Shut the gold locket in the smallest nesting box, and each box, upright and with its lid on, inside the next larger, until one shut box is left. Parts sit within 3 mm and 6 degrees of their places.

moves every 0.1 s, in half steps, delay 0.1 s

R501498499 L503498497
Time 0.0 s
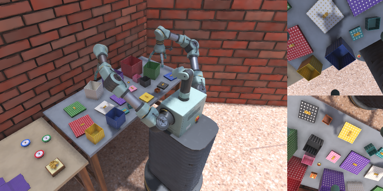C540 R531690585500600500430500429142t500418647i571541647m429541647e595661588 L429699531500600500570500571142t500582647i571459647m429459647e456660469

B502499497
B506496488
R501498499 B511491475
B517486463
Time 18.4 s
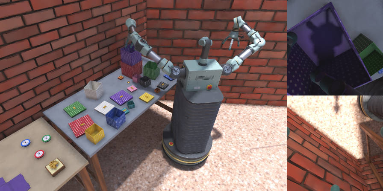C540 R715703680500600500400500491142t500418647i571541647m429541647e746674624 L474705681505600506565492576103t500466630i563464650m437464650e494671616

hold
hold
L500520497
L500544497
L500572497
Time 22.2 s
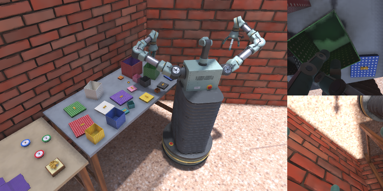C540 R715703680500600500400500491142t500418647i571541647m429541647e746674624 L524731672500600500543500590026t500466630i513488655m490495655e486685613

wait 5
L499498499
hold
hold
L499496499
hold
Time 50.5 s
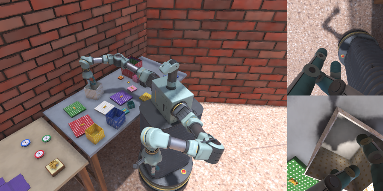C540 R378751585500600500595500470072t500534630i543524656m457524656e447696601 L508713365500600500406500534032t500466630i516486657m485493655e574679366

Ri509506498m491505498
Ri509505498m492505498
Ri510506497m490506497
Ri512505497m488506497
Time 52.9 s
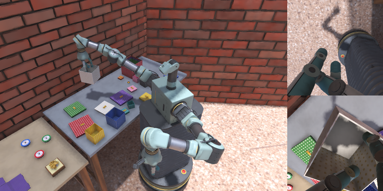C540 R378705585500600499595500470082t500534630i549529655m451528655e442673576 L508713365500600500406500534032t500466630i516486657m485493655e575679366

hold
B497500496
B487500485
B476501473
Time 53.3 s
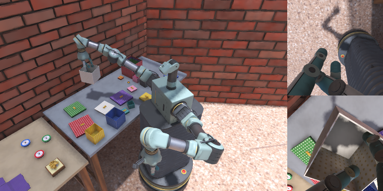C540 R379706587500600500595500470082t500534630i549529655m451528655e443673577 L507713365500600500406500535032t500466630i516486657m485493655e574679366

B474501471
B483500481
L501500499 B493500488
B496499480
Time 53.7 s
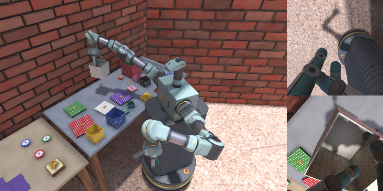C540 R396704604498600499593501463082t500534630i549529655m451528655e457672589 L509712374499600499409499541032t500466630i516486657m485493655e573679369

B494499462
B491499447
R517492514499500501500 B487499438
B485498436
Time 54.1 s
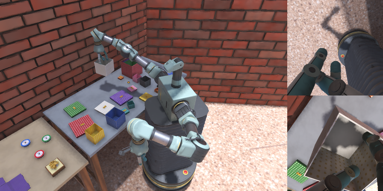C540 R408706623500600500588500452082t500534630i549529655m451528655e468673599 L492714381501600500415501552032t500466630i516486657m485493655e561679369

B486498441
B490498453
B494499469
B498500486
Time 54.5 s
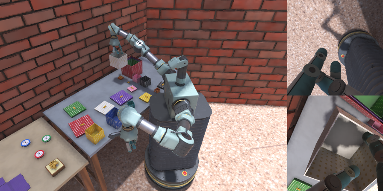C540 R435705650499600499579500439082t500534630i549529655m451528655e490673616 L479713397500600500424500565032t500466630i516486657m485493655e542679374

hold
hold
hold
hold
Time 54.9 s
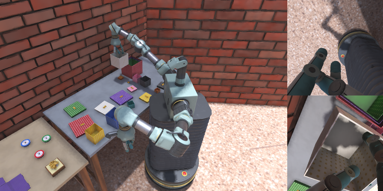C540 R436705650500600500578500438082t500534630i549529655m451528655e493673618 L477713397500600500425500566032t500466630i516486657m485493655e539679375

hold
hold
hold
hold
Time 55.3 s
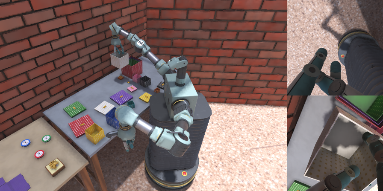C540 R436705651500600500578500438082t500534630i549529655m451528655e493673618 L478713398500600500425500566032t500466630i516486657m485493655e540679375

hold
hold
R514496505500512500500
R525496515500526500500
R542494528500546500500
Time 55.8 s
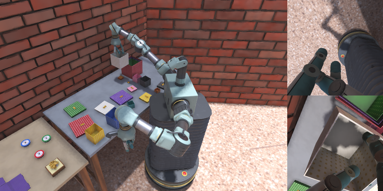C540 R437705651500600500577500436082t500534630i549529655m451528655e493673618 L478713398500600500425500566032t500466630i516486657m485493655e540679375

R556492539499562499500
R565488547497574500500
R570488551497580500500
R571488550497584500500
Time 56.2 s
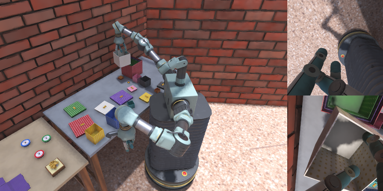C540 R444704657500600499553499415082t500534630i549529655m451528655e501672625 L478713398500600500425500566032t500466630i516486657m485493655e540679375

R572490551499584499500
R572488551499586499500
R571488553499586499500
R570488551497586500500
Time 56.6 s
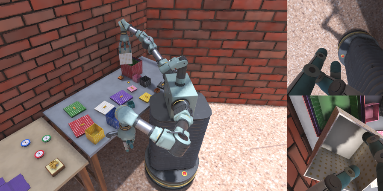C540 R456703667499600498506498400082t500534630i549529655m451528655e511671632 L478713398500600500425500566032t500466630i516486657m485493655e540679375

R570490551499584501500
R567506549499580501500
R562524545500572500500
R546548532499554499500
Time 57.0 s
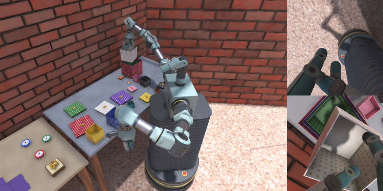C540 R467702676498600498457497410082t500534630i549529655m451528655e519672637 L478713398500600500425500566032t500466630i516486657m485493655e540679375

R529560519500534500500e544564547
R514556508500516500500
R507540501
R504520498
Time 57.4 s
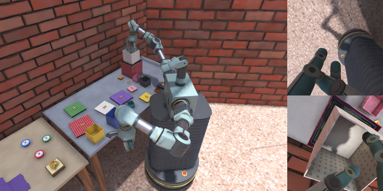C540 R473711680498600498436497424082t500534630i549529655m451528655e527682645 L478713398500600500425500566032t500466630i516486657m485493655e539679375

hold
hold
hold
hold
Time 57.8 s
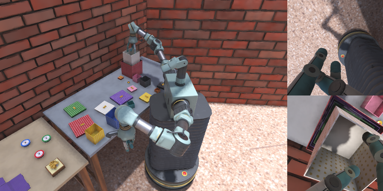C540 R473714680498600498435497424082t500534630i549529655m451528655e528684647 L478713398500600500425500566032t500466630i516486657m485493655e539679375

R503508500499500501500
R501520499
R501536499
R501546499
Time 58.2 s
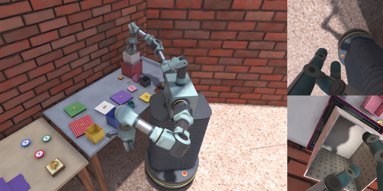C540 R473716680497600498435496424082t500534630i549529655m451528655e529686647 L478713398500600500425500566032t500466630i516486657m485493655e539679375

R504562498
R504574498
R503582497
R503584497
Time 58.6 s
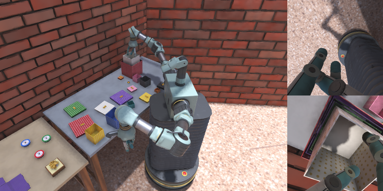C540 R473726681497600498435497424082t500534630i549529655m451528655e532694651 L478713398500600500425500566032t500466630i516486657m485493655e539679375

R503582497
R503578497
R504566498
R504550498
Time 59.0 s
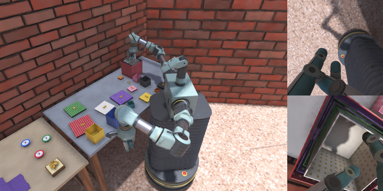C540 R473741680497600498435497424082t500534630i549529655m451528655e535704653 L478713398500600500425500566032t500466630i516486657m485493655e539679375

R504534498
R503522497
hold
hold
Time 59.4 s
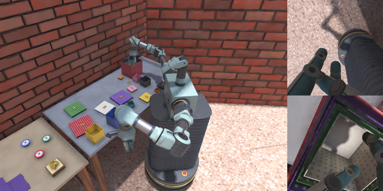C540 R473749680497600498435496424082t500534630i549529655m451528655e537708654 L478713398500600500425500566032t500466630i516486657m485493655e539679375

hold
Ri490497502m508495502
R503492500i452477497m545473497
R503474500i451478497
R503446500i472488498m526485499
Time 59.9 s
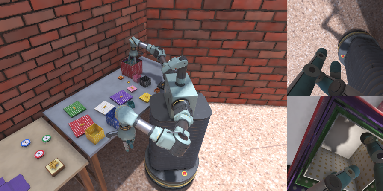C540 R473749680497600497435496424066t500534630i538524657m460522657e537708654 L478713398500600500425500566032t500466630i516486657m485493655e539679375

R503406497i495498499
R501372493500498500500i504502501m496502501
R499354477500494500500i504502501m497502500e470406477
R494354453500488500500m497502500
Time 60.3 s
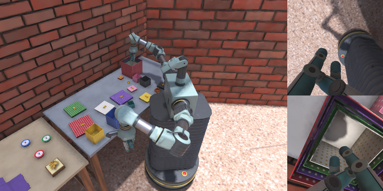C540 R473737680497600497435496424027t500534630i510511655m486507656e534702653 L478713398500600500425500566032t500466630i516486657m485493655e539679375

R489390413501478499500m496502501
R482434376501468499500m496502501
R477478352501460499500m496502501
R475502342500458500500m496503501
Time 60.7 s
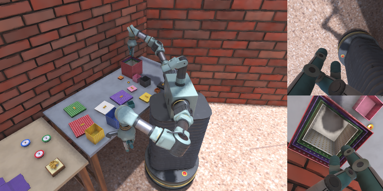C540 R471717668498600498444497417028t500534630i513513655m487506655e532689649 L478713398500600500425500566032t500466630i516486657m485493655e539679375

R475516340500456500500m498502500
R473522338500456500500m497502500
R473522338499456499500e454496485
R472522337499456499500m496502501
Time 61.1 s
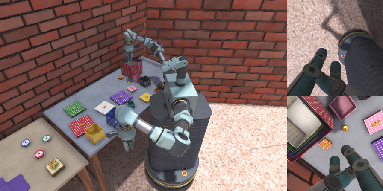C540 R466718641498600499467498406028t500534630i513513655m488507655e529691649 L478713398500600500425500566032t500466630i516486657m485493655e539679375

R473522335497458500500m496502501
R473522335499458501500
R472522337497456500500
R472522337497456500500
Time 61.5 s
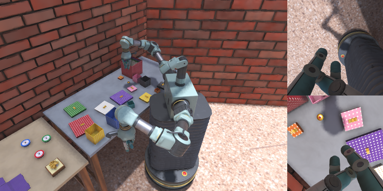C540 R461722614500600499492499400028t500534630i513513655m487507655e519689645 L478713398500600500425500566032t500466630i516486657m485493655e539679375

R472522337497456500500
R472522337499456501500
R472522337499456501500
R472522337497458500500
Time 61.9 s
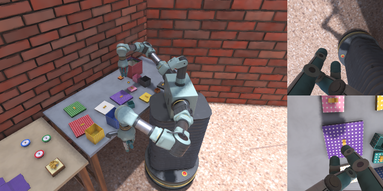C540 R456726586500600500518500402028t500534630i513513655m487507655e503686635 L478713398500600500425500566032t500466630i516486657m485493655e540679375

R472522337497458500500e402490394
R471522338497458500500
R472520340499456501500
R473520341499456501500
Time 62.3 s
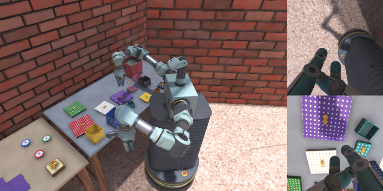C540 R450730558501600500542499409028t500534630i513513655m487507655e487684618 L478713398500600500425500566032t500466630i516486657m485493655e540679375

R473520341499456501500
R473520341499456501500
R474520347499458501500
R475520354499460501500
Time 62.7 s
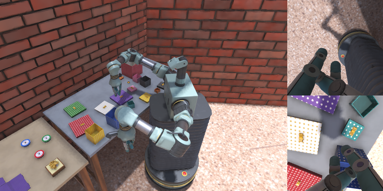C540 R445734531501600500564499423028t500534630i513513655m487507655e474683595 L478713397500600500425500566032t500466630i516486657m485493655e540679375

R479516373500466503500
R482512396500472503500
R488508425499480501500
R494506451499486501500
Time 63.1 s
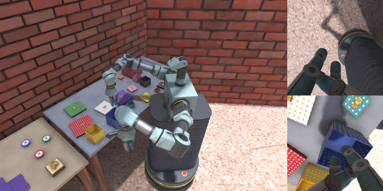C540 R441737507500600500579500439028t500534630i513513655m487507655e468684572 L478713397500600500425500566032t500466630i516486657m485493655e540679375

R496502475499492501500
hold
hold
R503498503500500500500
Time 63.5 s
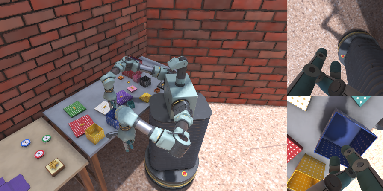C540 R439738501500600500583500444028t500534630i513513655m487507655e468685565 L478713397500600500425500566032t500466630i516486657m485493655e540679375

hold
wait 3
R502498507
hold
hold
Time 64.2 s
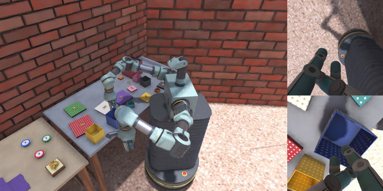C540 R440738501500600500583500444028t500534630i513513655m487507655e468685565 L478713397500600500425500566032t500466630i516486657m485493655e540679375

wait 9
Rt500496503i502501500m498501500
Rt500473518i516508502m485509502
Rt500442526i537518499m468519500
Rt500415519i549524493m449530494
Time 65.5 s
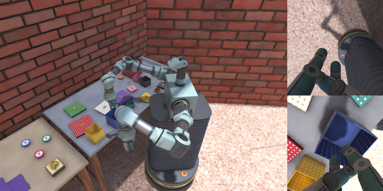C540 R439738501500600500583500444026t500526636i516514656m486507655e468685566 L478713397500600500425500566032t500466630i516486657m485493655e540679375

Rt500416502i544521490m453528490
Rt500444493i528514491m467519490
Rt500471491
Rt500487495
